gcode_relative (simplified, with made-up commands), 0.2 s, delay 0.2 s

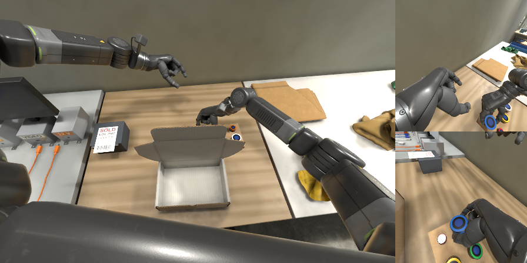R 458 39 848, -41 16 -90, 55 83 -11, 28, tips 15 18 124, 15 76 125, 7 44 65, -10 41 58, -21 41 53. L 561 148 1020, -20 -68 -71, -96 28 0, 32, tips 15 -14 124, 14 -79 126, 6 -43 74, -10 -40 66, -21 -39 60. Base. Head 8 57. Camera 64 12 1448, 54 8 -84, 14 -99 0

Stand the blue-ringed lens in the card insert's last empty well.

T1 G91 G1 X1.3 Y-0.7 Z6.9 A1.3 B0.8 C-0.1 S12.9
T2 G91 G1 X0.0 Y0.0 Z0.0 A0.0 B0.0 C0.0 S32.4
